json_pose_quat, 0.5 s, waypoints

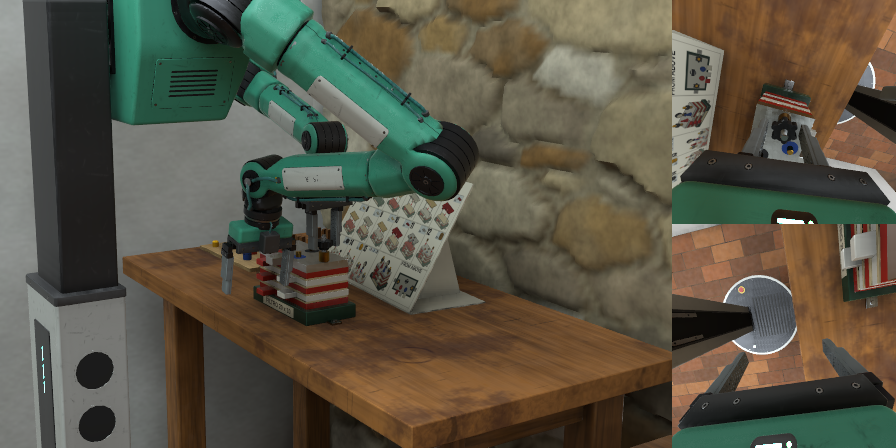R 198 -66 946, -1 19 -98, 100 0 -1, 110. L 399 23 982, 0 1 -100, -99 -11 0, 46. Base. Camera -639 -1700 1457, 51 83 -21, 85 -53 0
{"right": {"position": [0.198, -0.066, 0.946], "rotation": [0.070, -0.703, -0.705, -0.062], "gripper": 0.110}, "left": {"position": [0.399, 0.023, 0.982], "rotation": [0.004, -0.745, 0.667, 0.003], "gripper": 0.046}, "base": [0.000, 0.000, 0.000]}

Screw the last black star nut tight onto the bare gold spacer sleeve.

{"right": {"rotation": [0.067, -0.704, -0.705, -0.059]}, "left": {"position": [0.399, 0.023, 0.981], "rotation": [0.004, -0.989, 0.150, 0.002]}}
